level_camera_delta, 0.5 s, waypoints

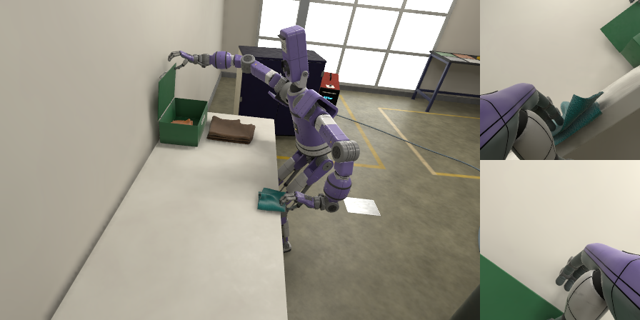R -385 583 1988, -79 56 -25, -53 -83 -17, 50, tips 15 15 124, 21 79 125, 4 79 125, -12 80 122. L 316 990 1147, -75 66 4, 66 75 -3, 50, tips 15 -14 124, 21 -79 125, 4 -79 126, -12 -80 121. Base. Camera 991, 5 54 84, 100 -9 0

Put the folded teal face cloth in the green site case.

R500500500500498500501t500501500i500500500m500500500r500500500 L497498500501500502488t500493500i500507500m500506500r500507500 B500500500
